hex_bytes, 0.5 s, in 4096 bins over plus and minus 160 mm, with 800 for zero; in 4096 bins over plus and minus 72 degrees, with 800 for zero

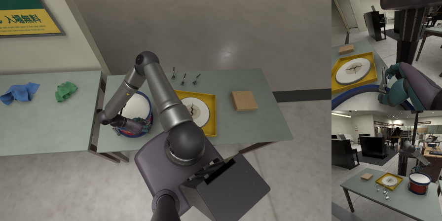R -125 828 328, 42 77 47, 74 1 -67, 51, tips 15 14 125, 24 79 126, 6 80 126, -10 40 65, -21 39 59. Base. Head -33 63. Camera 1021, 0 89 45, 100 0 0

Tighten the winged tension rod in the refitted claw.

87A7FD55A80C7157DE7A9800800800800800800800800800800800800800800800800800800800800
